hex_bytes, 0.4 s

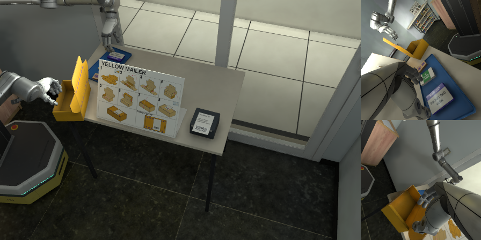R -576 1096 980, 25 96 14, -18 -9 98, 44, tips 14 20 134, 25 81 136, 7 81 136, -11 82 132. L -393 1203 1470, 22 97 -10, 39 1 92, 72, tips 11 -7 134, 25 -95 136, 6 -95 135, -12 -96 131. Base. Camera 2090, -1 79 61, 100 1 0

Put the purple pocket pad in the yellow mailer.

8008007FD80080080092480080080080080080080080080080080080083F81191F7FE7F980F4E9800800800800800800800800800800800800800800800
